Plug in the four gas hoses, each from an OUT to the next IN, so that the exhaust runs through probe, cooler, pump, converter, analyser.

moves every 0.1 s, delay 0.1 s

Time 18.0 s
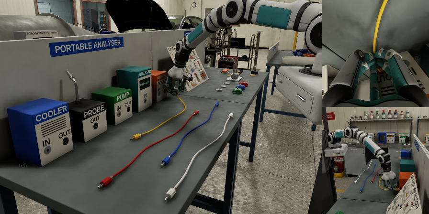C518 R520590594480597512406478525006t500487646i513493646m505508644r490503643l496495641e577487506

R506497496
R505497497
Rl526512474
hold
Rr524476470
Rt500526480i464513467m481471470r522476471l526511475
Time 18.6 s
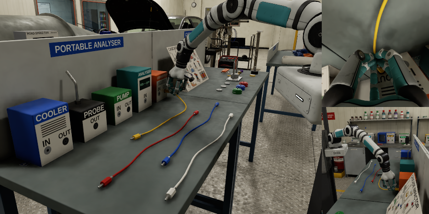C518 R521590593480597513406477524006t500488645i513494646m505510644r490505643l496497641e578482505

R502498499t500517487i474510478m487480481r516484482l516507485
R502498500t500496497i497502494m502499496r502503497l493500500
Rt500482501i515497501m512514502r491518503l476494505
Rt500478503i518495502m514517503r489521504l472493507
Rt500479504i518494503m512516503r491519504l475493507
R501499499t500493501i509497501m506507501r497509501l490497502
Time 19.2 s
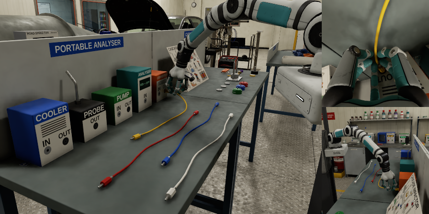C518 R521590594479597513406477524033t500474646i523493645m514519645r484518645l479493644e578483506

Ri502499500m501502500r500503500
R502499499t500503500r501500500
R502498499t500502500i498500500l501500500
R503497499
R503496499m500499500
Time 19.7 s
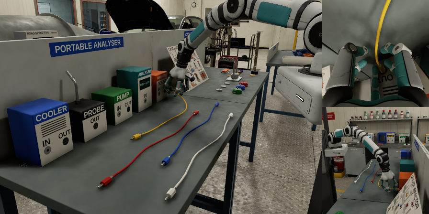C518 R522590594479597513406477524049t500468647i531490646m519527646r481526647l469490646e578482506

R504493498
R506485495
R508478491500499500500
R507476485500492499500
R505479478499486498500
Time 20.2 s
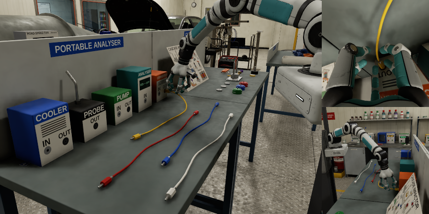C518 R524584592479597513406477524048t500468647i530490646m519526646r481526647l470490646e580475504

R500483470498483497500
R496487462498481497500
R491489456499481497500
R488491452499482496500
R485493449499482496500
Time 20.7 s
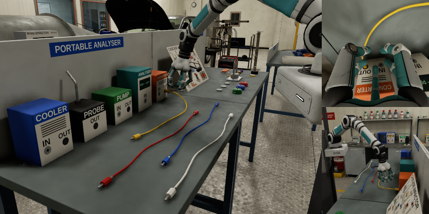C518 R523576575481598505402481493048t500468647i530490646m519526646r481526647l470490646e580461497

R483495447499483497500
R483495447500484497500
R482496448500484497500
R481497449499485498500
R481498448499485498500
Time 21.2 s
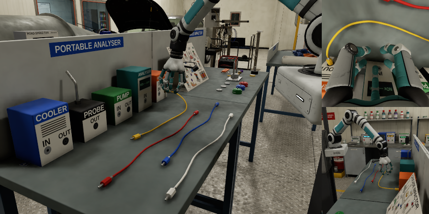C518 R514574546487599500408488462048t500468647i530490646m519526646r481526647l470490646e574450484

R481499448500485497500
R480500449501485497500
R480500449501485498500
R480502449500485498500
R480503449500485498500
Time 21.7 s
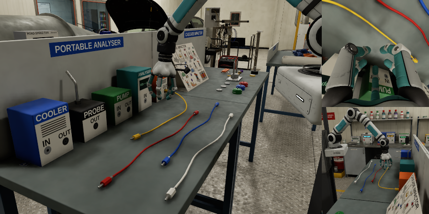C518 R503574518492600498422492438048t500468647i530490646m519526646r481526647l470490646e568445471

R480505449501485498500
R480507450501484498500
R480510451501484497500
R482515455502484498500
R485519462502485499500
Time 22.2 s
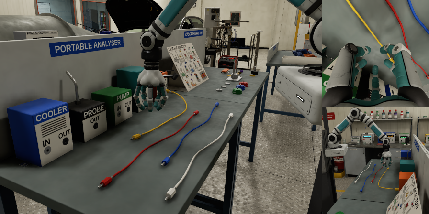C518 R491578490498600498444497417048t500468647i530490646m519526646r481526647l470490646e560446459

R490520475500490499500
R495517488500495499500
R499510496
R501503499
hold
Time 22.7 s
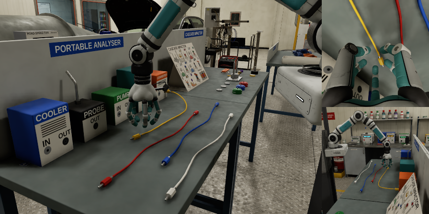C518 R486587478501600500458500409048t500468647i530490646m519526646r481526647l470490646e553451454

hold
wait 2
R501499501
R501499502
hold
hold
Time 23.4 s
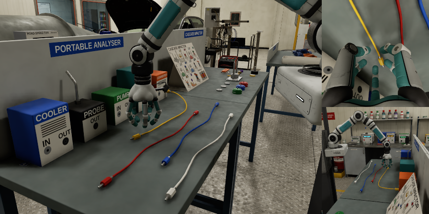C518 R486587479500600500458500409048t500468647i530490646m519526646r481526647l470490646e553451454

hold
R500505500
R500511500500499501500
R500515501500498501500
R501516501
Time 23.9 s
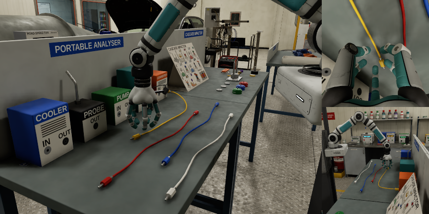C518 R486591479500600500459500409048t500468647i530490646m519526646r481526647l470490646e552453455

R501514500500499500500
R501511500t500502500i499501500m499499500r501498500l501501500
R501507500t500506500i495502500m497497500r503496500l505502500
R501505500t500509500i492503500m495494500r505493500l508503500
Rt500511500i490503500m494492500r507491500l510503500
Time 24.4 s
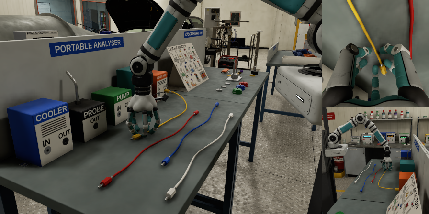C518 R486597479500600500460500408042t500472647i528491647m518524646r483524647l472491647e549457456

Rt500511500i489504500m493491500r507490500l511503500
Rt500505500i495502500m494492500r503495500l505501500
Rt500504500i495502500m497496500r503496500l505502500
Rt500505498i494502497m497495497r504495497l506502497
Rt500514493i482506490m490486490r512485490l517506490
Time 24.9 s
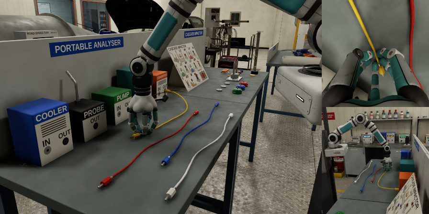C518 R486597479500600500460500408020t500483647i517495647m511515647r489514647l483494647e549458456

Rt500518489i476508484m485480484r516480484l523508485
Rt500511494i485505491m491488492r510489492l511504494
Rt500505497i492503495m497493496r506495496l499500501
Rt500504498i493502496m498495497r505496497l495499503
Ri494502497r505497497
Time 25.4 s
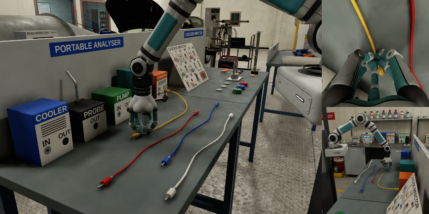C518 R486598479500600500460500408011t500487645i514496645m508512645r490509645l496498640e549458456

Rt500503498i494502497m498496498r505498498l495499503
Ri495501497
Rt500503499i495501498l494499504
R501497501m498497498r504499498
R502488502m498496498r505498498
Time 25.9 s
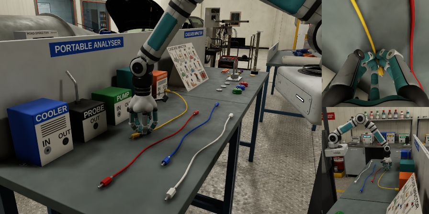C518 R486598479500600500460500408012t500487646i515496646m508512645r490509645l495498640e549458456

R504477504500502500500t500505498i492502496m496494497r506496497l497500502
R508470511499507500500t500511494i484504491m492488492r511490492l504502498
R511469519499513500500t500516490i478507485m488482486r515484485l511504492
R514474526500517500500t500517489i477507484m487481485r516483484l511504492
R516480529500518500500t500514492i480506488m490484489r514486488l507503495
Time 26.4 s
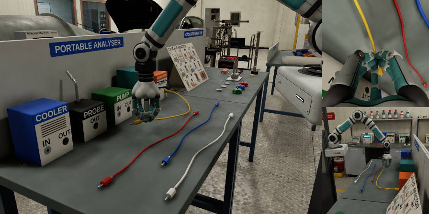C518 R489585485499600499447499415009t500488645i514496646m507512645r491508645l497498640e555450457

R518486532500518500500t500512493i481506488m491486490r513487489l506503496
R519490534500519501500
R519493536500519501500
R519496537500518500500
R518499537500518500500
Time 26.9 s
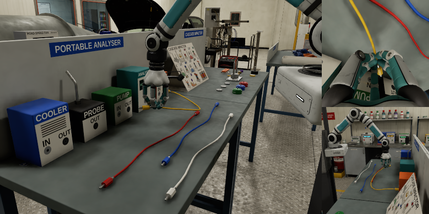C518 R499579503498600499421498439008t500489645i514496646m506512645r491507645l497499640e562446464

R518501536500519501500
R517502535500519501500
R516503535500518500500
R514504533500518500500
R512505531500519500500
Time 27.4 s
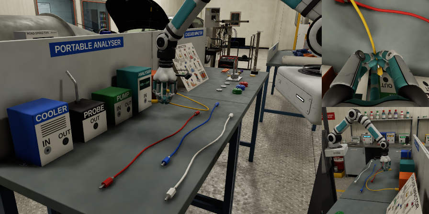C518 R507580523497600500405497470008t500489645i514496646m506512645r491507645l497499640e566448474

R508505529501519501500
R504506526501518501500
R500507522501518501500m491485489
R496507518501517500500
R492507514501512500500
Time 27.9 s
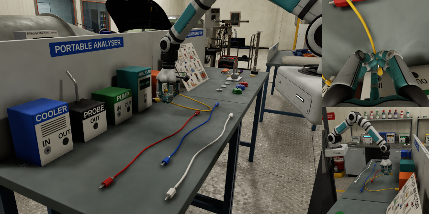C518 R509584538496600501400496505008t500489645i514496646m506511645r491507645l497499640e567455482

R490506511
R491505506500501500500
R494503503
R497500501
R500499500500500501500
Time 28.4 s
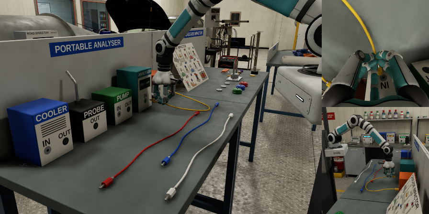C518 R505587543497600502401497513008t500489645i514496646m506511645r491507645l497499640e564462485

hold
hold
hold
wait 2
R501499498
hold
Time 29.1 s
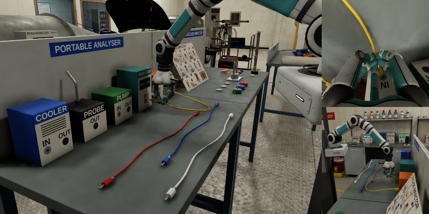C518 R505587543496600501401496513008t500489645i514496646m506511645r491507645l497499640e564462485

hold
hold
R498498500500498499500
R496498502500496499500
R495499502500495499500
R495500503500495499500
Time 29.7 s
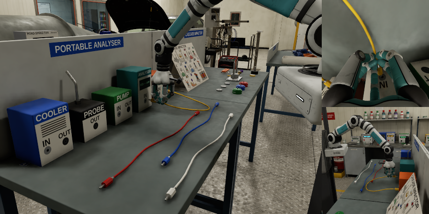C518 R503587543497600501401497510008t500489645i514496646m506511645r491507645l497499640e564463485

R495500502
R496501502
R496501502
R496501502
R497501501
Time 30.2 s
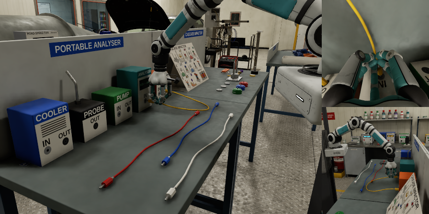C518 R501588545498600501400498505008t500489645i514496646m506511645r491507645l497499640e562466486

R497501501
R497499501
R498498501
R497498501t500513492i480506487r513488489l507503495
R497498501t500516490i476507484m488481485r516484485l511504492
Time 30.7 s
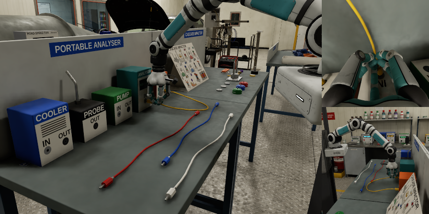C518 R499589546498600501400498505008t500489645i514496646m507511645r491507644l497499640e561469487

Rt500519488i473509480m486478482r518482482l514505489
Rt500522485i469510476m484476478r520479478l518507485
Rt500525482i466511472m482473474r522477474l521508482
Rt500527479i463512467m480471469r523474469l523509477
R498499500t500528478i463512465m480470468r524474468l524509476
R496499502502500504500
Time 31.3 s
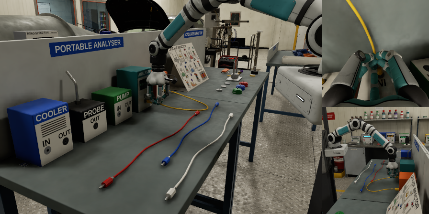C518 R498589546498600501400498505007t500489646i513495646m506511645r491506644l498499639e561469487

R494499503503500508500i463512466l524509477
R494498503504500509500
R493498504504500510500
R491498505504500510500
R490498507504500510500
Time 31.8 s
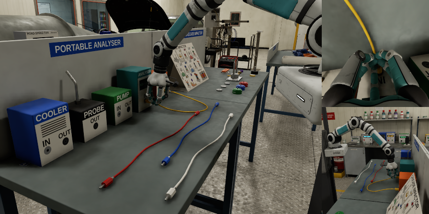C518 R496590547485599505401485505006t500489646i513495646m507510645r492505644l498498639e562466486

R488496508504500507500
R488496507
R488496506r523475469
R490496505m479472469
R494497503
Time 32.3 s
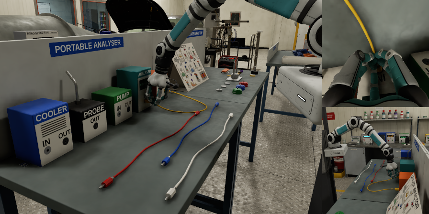C518 R495590548480598508402479504006t500487646i513493646m507509644r492504643l498497639e563465487

R499497500
R502497498501501502500
R505498497
R504498498
R503498498
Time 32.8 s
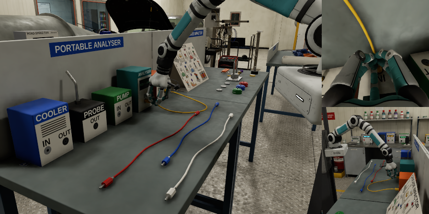C518 R496590547478597509403478505005t500489646i513494646m507509644r492505644l498497639e564463486

Rt500525481i465513470m481474473r521477473l520509481
hold
Rt500526480i464513468m480473471r522476471l521509479
R501498499t500516488i474509479m487481482r515485482l511506489
R501499500t500496497i497502494m500500496r501504497l490499502
R502499500t500481501i515496500m511514502r491518502l474493507
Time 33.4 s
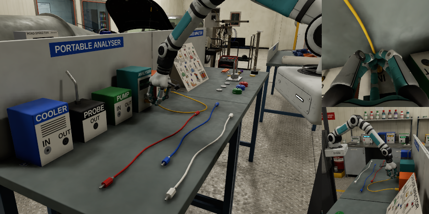C518 R496589547478597509403477505006t500489645i514495646m507510644r491506644l498498639e565462486

Rt500478502i518495501m513517503r489521503l470492508
Rt500478503i518494502m511517503r489521504
R501499499t500492501i509497501m505508501r492516502l489497502
Rt500500501i502499501m501502500r495514502l497499501
R501499499t500503500m499499500
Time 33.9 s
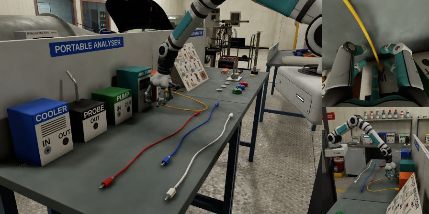C518 R497589547478597509403477505053t500465647i532490646m520527646r478527646l469490646e565462486

R501498499r500507501
R502497499i499500500r501505501
R502496500r502503501
R503494499r503500501
R506486496r503498500
